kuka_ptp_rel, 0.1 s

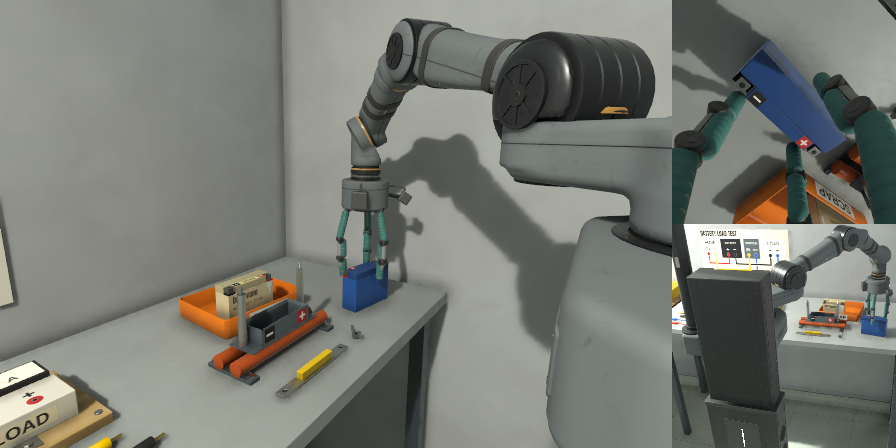R joints 37 1 66 63 -16 61 -135, 565 -389 878, 0 1 -100, -98 17 0, 76. Torso joints 826. Base. Camera 149 358 1167, 54 -82 -21, -84 -55 1

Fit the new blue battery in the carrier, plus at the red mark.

PTP_REL {A1 -0.02, A2 -0.01, A3 0.46, A4 -0.37, A5 0.02, A6 -0.10, A7 0.07}
